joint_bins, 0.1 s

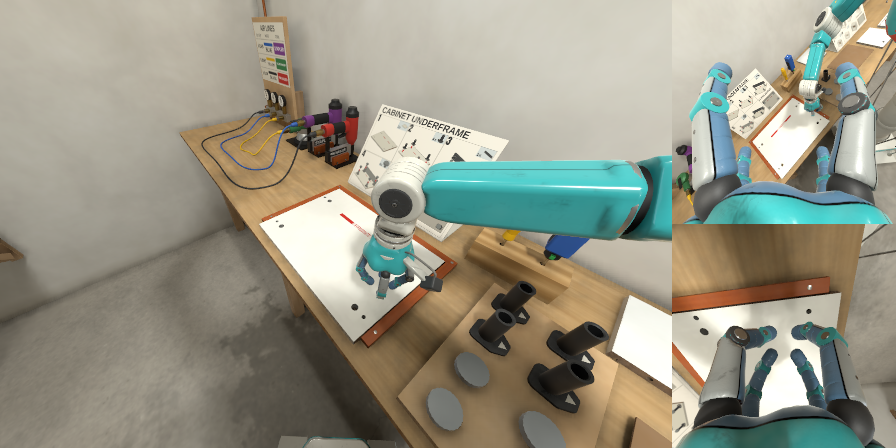R joints 48 17 -71 73 52 -77 -14, 412 -78 102, 0 -1 -100, 20 98 -1, 27, tips 0 -20 123, 20 0 124, 0 20 123, -20 0 124. L joints 48 53 -8 103 -67 82 -98, 449 190 603, 9 -88 -47, -89 -28 36, 126, tips 0 73 123, 73 0 123, 0 -73 123, -73 0 123. Torso joints 679. Base. Head 2 42. Camera 159 3 481, 74 3 -67, 3 -100 0

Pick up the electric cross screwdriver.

128 128 128 128 128 128 128 53 128 128 128 128 128 128 128 128 128 128 128 128 128 128 128 128 128 128 128 255 128 128 128 128 128 128 128 128 128 128 128 128 128 130 129 122 128 128
